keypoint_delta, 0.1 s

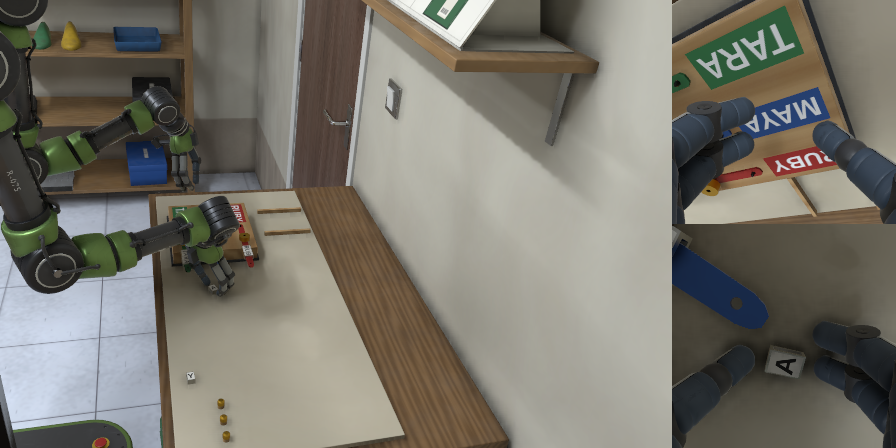R -200 925 1244, 18 97 13, 82 -7 -57, 35, tips 0 -27 145, 12 26 147, -12 26 147. L -311 817 1547, 20 97 -13, 25 8 97, 35, tips 0 26 146, 12 -26 147, -12 -25 146. Base. Camera 957, 5 51 86, 100 -10 0

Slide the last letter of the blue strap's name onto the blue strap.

R500501500504500497497501502t500504500i500497500m500496500 L500500500501501505499500496t500500500i500500500m500500500
